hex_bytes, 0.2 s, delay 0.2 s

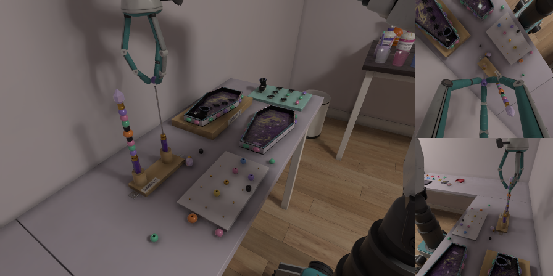R -138 214 570, 0 100 0, -24 0 -97, 12, tips 0 -12 199, 11 7 199, -11 7 199. Camera 492, -2 57 82, 100 3 0

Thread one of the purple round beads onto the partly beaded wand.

7FD7FE838800800800FFF800800800800800800800800800
